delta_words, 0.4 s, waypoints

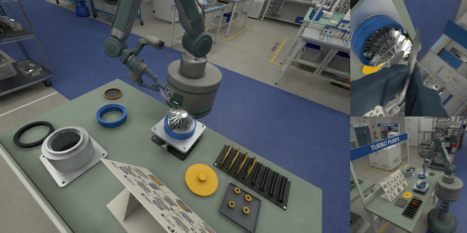R -16 398 592, 81 49 -33, 55 -82 14, 3. Base. Camera 647, 7 69 72, 100 -10 0

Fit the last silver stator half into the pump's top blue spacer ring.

R left 27 down 79 away 16 tipaway 9 cw 18 tipright 21 close 3 B500500500
